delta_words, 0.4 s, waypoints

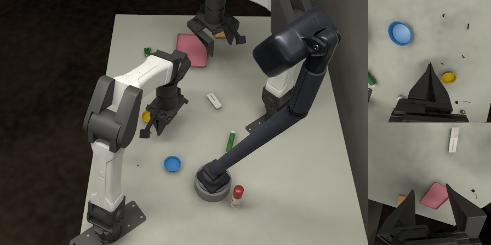R 117 941 913, -1 100 3, -77 1 -64, 75. L -68 1017 650, -1 100 -2, -85 0 53, 1. Camera 1069, 0 83 56, 100 0 0

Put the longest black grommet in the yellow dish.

R right 0 L left 24 down 1 away 71 ccw 1 close 1
